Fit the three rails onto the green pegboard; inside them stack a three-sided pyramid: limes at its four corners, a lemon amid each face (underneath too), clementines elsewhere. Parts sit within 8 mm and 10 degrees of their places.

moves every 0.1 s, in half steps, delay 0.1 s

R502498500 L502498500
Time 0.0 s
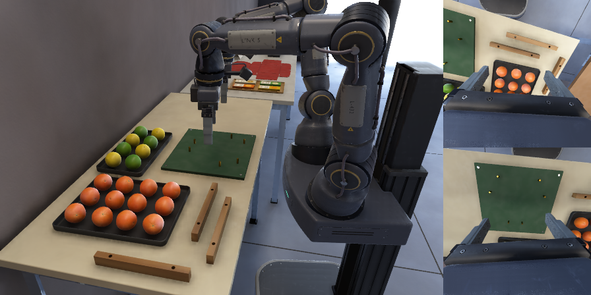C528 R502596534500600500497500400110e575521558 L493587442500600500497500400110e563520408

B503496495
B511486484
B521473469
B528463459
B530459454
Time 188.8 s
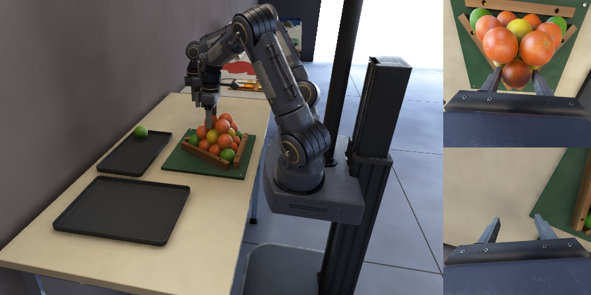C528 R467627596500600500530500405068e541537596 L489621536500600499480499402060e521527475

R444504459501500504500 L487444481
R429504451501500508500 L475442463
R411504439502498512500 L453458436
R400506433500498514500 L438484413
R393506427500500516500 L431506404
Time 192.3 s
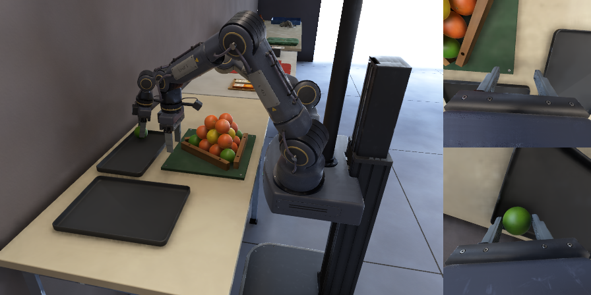C528 R413647563479598501531508405055e502571572 L459627498500600500480500402068e513529456

hold
R502498500500500500496
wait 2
R504476499
R510454499
R527434492
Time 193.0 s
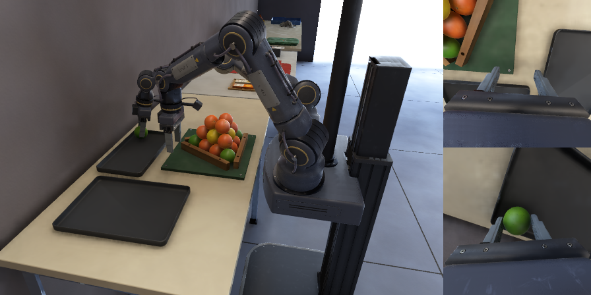C528 R414645564479598501531508405053e503568572 L459627498500600500480500402068e513529456

R548428483500502500500
R575428474499506496500e551418517
R596436467499508494500
R608444463499510490500
R616448462498512488500
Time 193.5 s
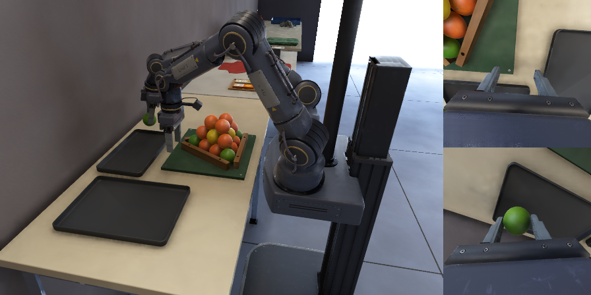C528 R431628558481598502527507404053e517546576 L459627498500600500480500402068e513529456

R616452460498512488500
R616452460498512488500
R614452461496512488500
R612452461496512488500
R612452461498512488500
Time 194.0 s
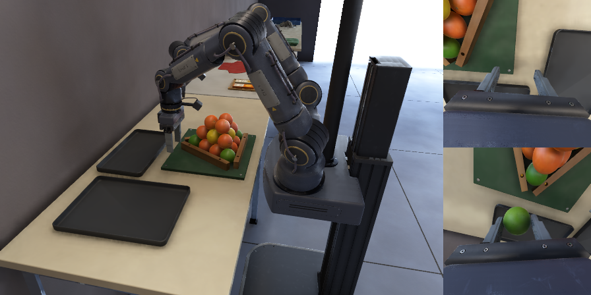C528 R461615548490600502516503401053e537530576 L459627497500600500480500402068e513529456

R614452461498512488500
R614454461497512490500
R612458461497510492500
R596478467499506494500
R577498472499504494500
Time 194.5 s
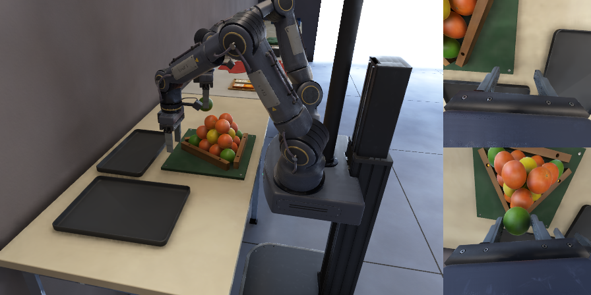C528 R492604537498600501506501400053e556522577 L459627497500600500480500402068e513529456

R548518482
R521530493
R506532497
R502528500500500500510
R502514500500500502507
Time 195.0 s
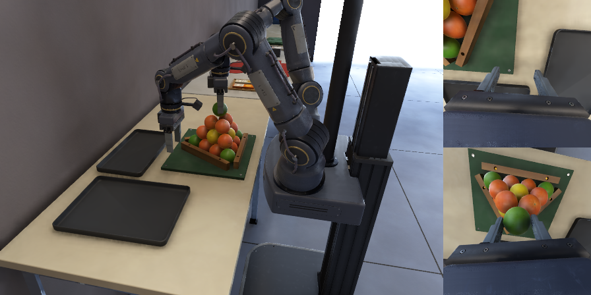C528 R498610535500600500506500400053e556521576 L459627498500600500480500402068e513529456

hold
R502498500
hold
hold
hold
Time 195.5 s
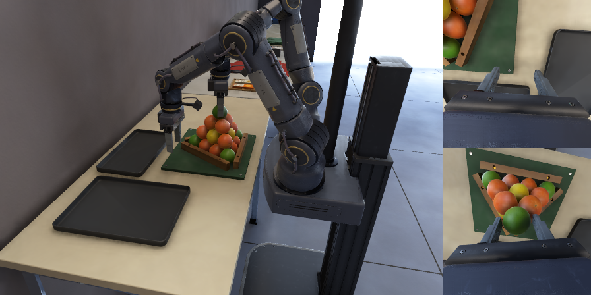C528 R498611535499600500505500400060e557521576 L459627498500600500480500402068e513529456

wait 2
R502478500
R504458503500500500508
R511440523
R520436546
R532442576
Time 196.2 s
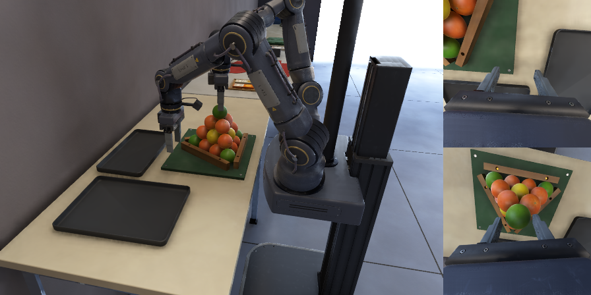C528 R499602538499600500506500400060e564520579 L459627497500600500480500402068e513529456

R541456597
R547468609500500498500
R547476609
R541490595
R535502582
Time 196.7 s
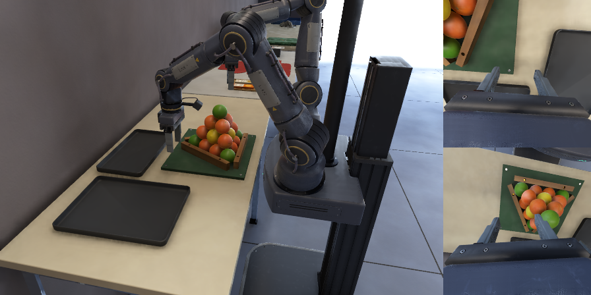C528 R510593566500600499506499400068e586521583 L459627498500600500480500402068e513529456

R524516555
R514522530
R508516511
hold
R502500500
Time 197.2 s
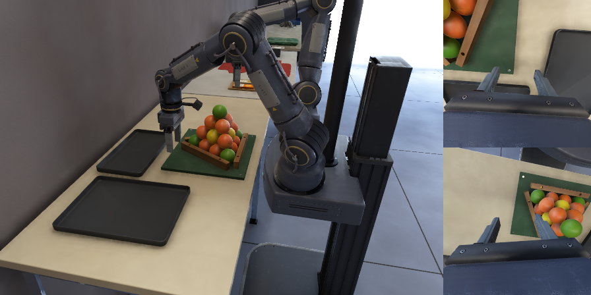C528 R514596574500600500506500400068e590521582 L459627498500600500480500402068e513529456

hold
hold
hold
hold
hold
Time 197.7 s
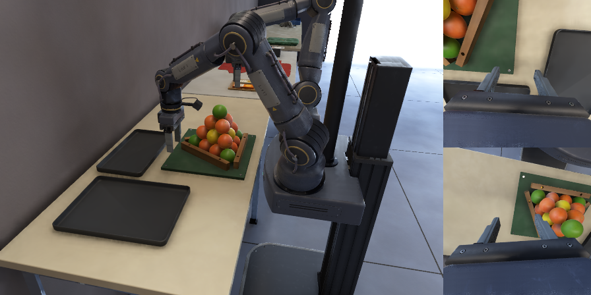C528 R514596574500600500506500400068e590521582 L459627498500600500480500402068e513529456

hold
hold
hold
hold
hold
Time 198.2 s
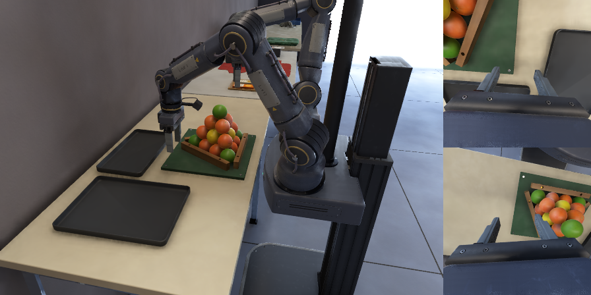C528 R514596574500600500506500400068e590521582 L459627498500600500480500402068e513529456

done
